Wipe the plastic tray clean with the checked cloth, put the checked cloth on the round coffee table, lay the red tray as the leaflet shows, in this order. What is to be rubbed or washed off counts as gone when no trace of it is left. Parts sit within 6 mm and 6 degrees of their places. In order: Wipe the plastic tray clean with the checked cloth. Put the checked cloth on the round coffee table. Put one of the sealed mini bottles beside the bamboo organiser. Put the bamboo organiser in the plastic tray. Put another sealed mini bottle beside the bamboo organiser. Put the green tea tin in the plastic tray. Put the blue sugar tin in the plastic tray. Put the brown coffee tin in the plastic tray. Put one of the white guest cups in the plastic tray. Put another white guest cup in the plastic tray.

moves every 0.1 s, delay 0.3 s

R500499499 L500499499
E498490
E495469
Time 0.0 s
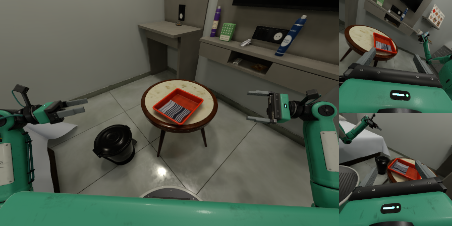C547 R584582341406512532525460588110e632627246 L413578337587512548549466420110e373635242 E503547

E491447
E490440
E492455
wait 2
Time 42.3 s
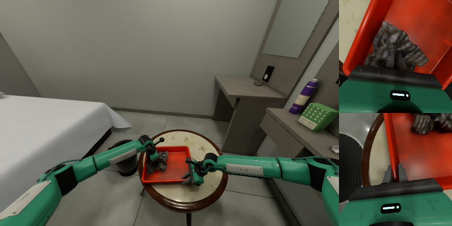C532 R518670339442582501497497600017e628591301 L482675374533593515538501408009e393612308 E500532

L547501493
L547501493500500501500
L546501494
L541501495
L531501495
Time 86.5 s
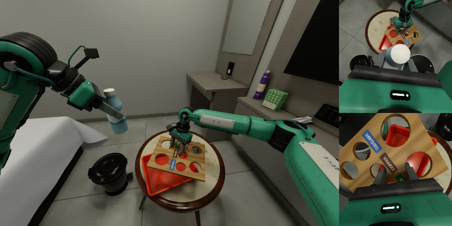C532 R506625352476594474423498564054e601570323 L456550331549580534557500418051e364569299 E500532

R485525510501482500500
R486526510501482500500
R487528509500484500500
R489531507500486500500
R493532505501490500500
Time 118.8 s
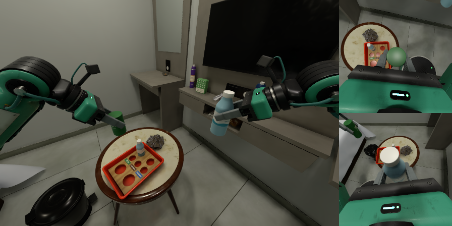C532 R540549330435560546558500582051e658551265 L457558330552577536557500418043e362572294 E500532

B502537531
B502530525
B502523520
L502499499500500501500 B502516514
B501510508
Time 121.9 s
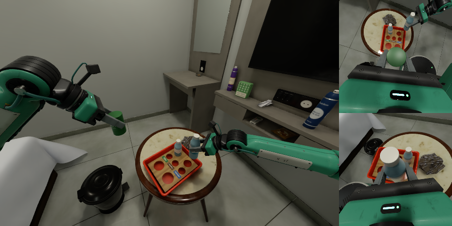C532 R529619358433561542553500585051e646574285 L457558330551578536558500418043e357572292 E500532

R495537515
R496527511500500500500
R498516506
R499506502
hold
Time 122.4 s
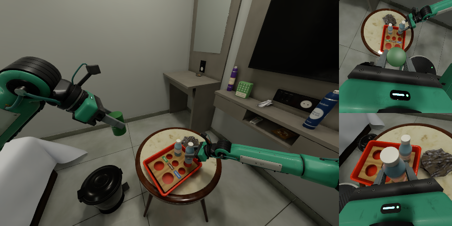C532 R526643367432560542552500585051e638584293 L457559330551578536558500418043e357572292 E500532

hold
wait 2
R500502499
R500507499
R500510498500499501500
R500510498
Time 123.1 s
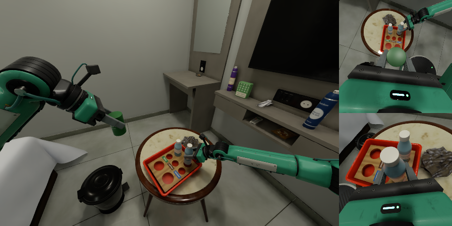C532 R526646368432560542552500585051e636587294 L457559330551578536558500418043e357572292 E500532

R500509499
R500508499
hold
R500500499
hold
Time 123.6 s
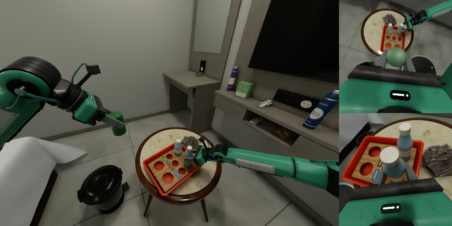C532 R526651368431560541551500586051e636589294 L457559330551578536558500418043e357572292 E500532

hold
R500502499 L503504502
R500506499e497501503 L506511505500501500500
R500508499e497502503 L510521511500503500500
R500507499500500500515e497504502 L514530516500504500500
R500504499500500500514e498501502 L518536520500504500500
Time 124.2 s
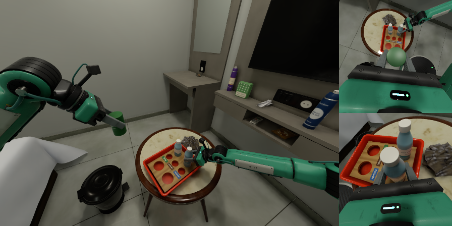C532 R526653368431560541551500586051e635590294 L457559330551578536557500418043e358572292 E500532

L520539521501505499500
L520541521501505499500
L520541521500505500500
L520541522500505500500
L520541523501505500500
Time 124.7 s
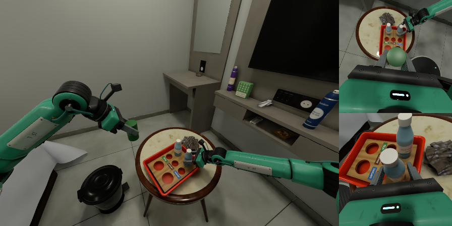C532 R526656368431560541551500586065e634590295 L465577340554578532551500414043e362582295 E500532

R503495497 L520541523501504500500
R508489494 L520541522500504500500
R514482491 L520541522500505499500
R517476489500501499500 L520541522501505499500
R516469488499503498500 L520541522501505500500
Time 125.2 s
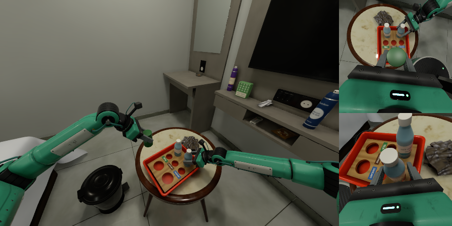C532 R527656368431560541551501586065e635590294 L476600352557578527543500410043e370595299 E500532

R513462488498505498503 L520541522500505500500
R512456488497508498500 L520541523500504500500
R511453487496509497500e512479488 L520541523501504500500
R511451487496509496500 L520541523501505500500
R511450488496510496500 L519540523500505499500
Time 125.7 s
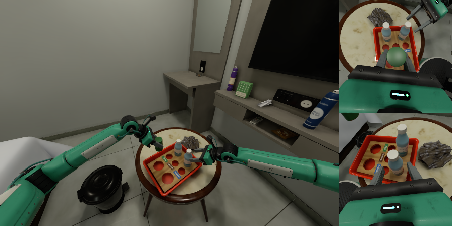C532 R535641362434562543555500583068e643583286 L487624364559578521533500406043e381607303 E500532

R511451488496510496500 L518537521500504499500
R510451488496509496503 L516533518501503500500
R511450488496509496500e503478497 L512524513501503500500
R511450488496510496500e502476499 L507514508
R510450487496510496500e500477500 L502505504
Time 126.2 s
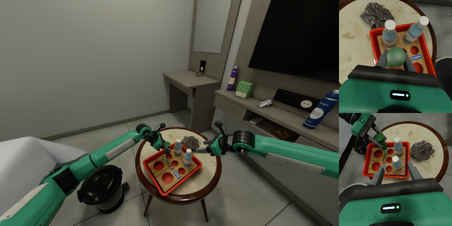C532 R541615356447569549570502572068e649572279 L498647377561578515524499403043e396615307 E500532

R510450487496509497503e499480501
R511450488495509497500e498478502
R511451488495510496500
R509454489496509496500
R508459490497508496500
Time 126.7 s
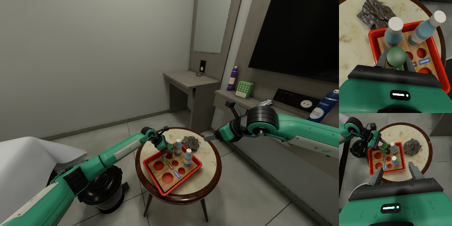C532 R548589349461576552582502558074e651560278 L501655381561578514522500402043e402617308 E500532

R506470492497505497500
R503481495498503499500
R501491498 L500499500
hold
hold
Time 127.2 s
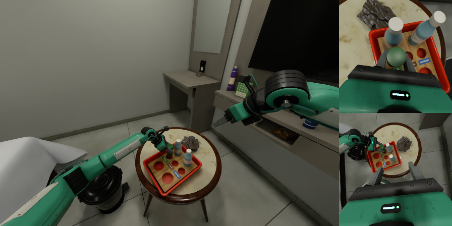C532 R553566343474581552590500544074e649550280 L501654381561578514522500402043e401617308 E500532

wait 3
R498499499 L499499500
hold
hold
L499498499
hold
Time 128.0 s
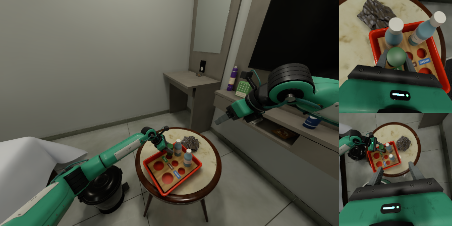C532 R553564343474582552590501543074e648549280 L501654381561578514522500402043e402617308 E500532

L499499499
L497503499
L495507498500501500500
L496512498
L498515499
